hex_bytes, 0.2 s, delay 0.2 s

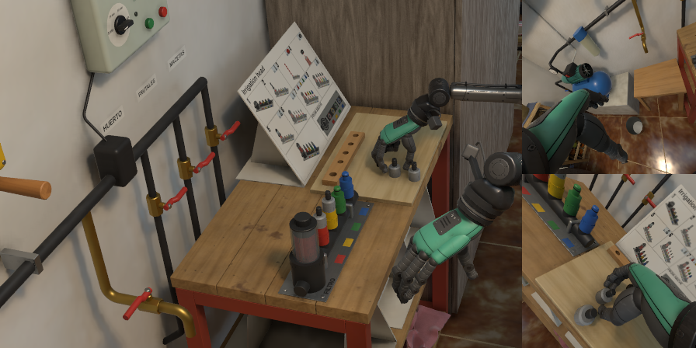R 207 1173 1806, -3 100 0, -100 -3 7, 37, tips 14 20 124, 24 72 125, 6 73 125, -10 40 66, -21 39 60. L 178 895 1040, 0 100 0, 99 0 15, 96, tips 15 12 123, 21 -106 124, 4 -106 125, -13 -107 122, -28 -104 102. Base. Camera 1970, -6 54 84, 99 11 0

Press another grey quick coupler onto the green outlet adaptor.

800800800800800800AE080B8458008007AF8008007AE800800800800800800800800800800800800800000800800800800800800800800800800800800800800800800800800
